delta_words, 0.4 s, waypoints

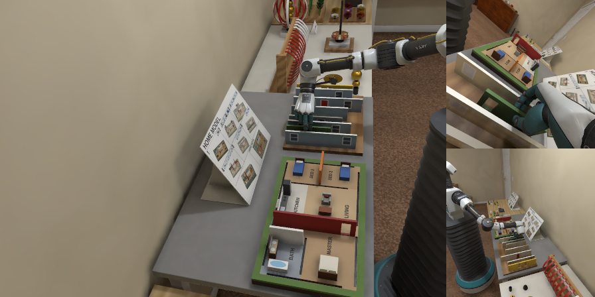R 239 993 1333, -3 99 -11, -26 -11 -96, 13, tips 15 33 124, 24 61 126, 6 61 126, -10 40 66, -22 39 59. Base. Camera 1078, -7 62 78, 99 12 0

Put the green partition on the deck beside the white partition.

R down 2 tipaway 0 close 7t501507498i500495498m500496498r500500499l500500500 B500500500
